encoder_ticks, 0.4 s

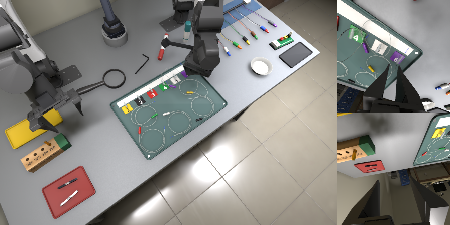R joints -6 -32 130 43 82 -7, 310 -308 138, 63 7 -77, -7 100 3, 75. L joints 30 12 109 54 96 50, 322 132 39, 13 4 -99, -36 93 -1, 22. Camera 638 -242 700, -30 29 -91, 59 80 6
1982,1682,3527,2539,2986,1973,75,2385,2188,3288,2658,3137,2622,22

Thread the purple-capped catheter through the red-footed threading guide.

1982,1682,3527,2539,2986,1973,75,2422,2193,3228,2658,3160,2578,25
